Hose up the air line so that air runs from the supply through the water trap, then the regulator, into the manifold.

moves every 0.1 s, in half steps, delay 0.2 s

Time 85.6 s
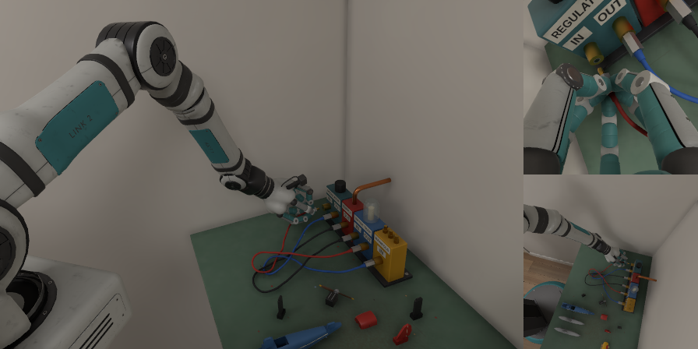C530 R515657466572566521437575481007t500489641i509496645m508508645r491509644l489495645e445532398

R514498502
R517496503
R517496503
R520496506
R525496506
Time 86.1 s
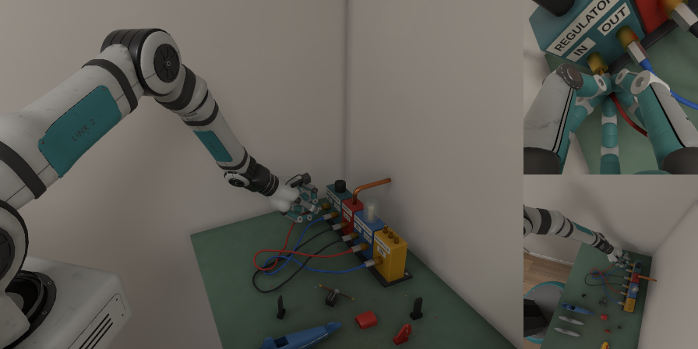C530 R518657467572567519436575483007t500490641i509496645m508509645r491509644l489495645e446534399

R530494508
R533494509i474509480
R528494509
Rt500508495
hold
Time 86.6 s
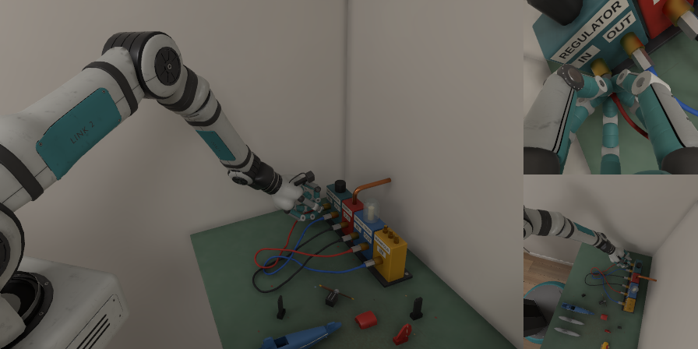C530 R520657468572567519435574483008t500491640i509497645m509510645r492511644l490497645e447536398

hold
R515498504
R505498502
R497500499l526508480
R495500498
R495498498i473509479
